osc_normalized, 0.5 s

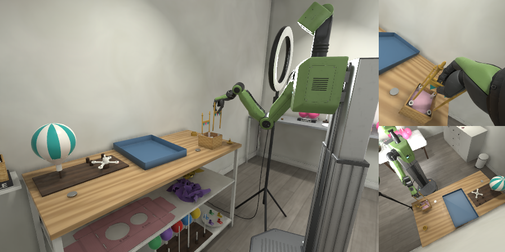R 566 -270 278, 21 -7 -97, 91 -34 22, 3, tips 15 37 124, 24 55 125, 6 55 125, -10 43 56. Base. Camera 242 1080 521, 36 -90 -25, -93 -37 1

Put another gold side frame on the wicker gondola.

[0.048, -0.060, -0.214, 0.007, 0.058, -0.020, 1.00, 0.000, 0.000, 0.000, 0.000, 0.000, 0.000, 0.000, 0.000, 0.000, 0.000, 0.000, 0.000, -0.001, 0.000, 0.001]
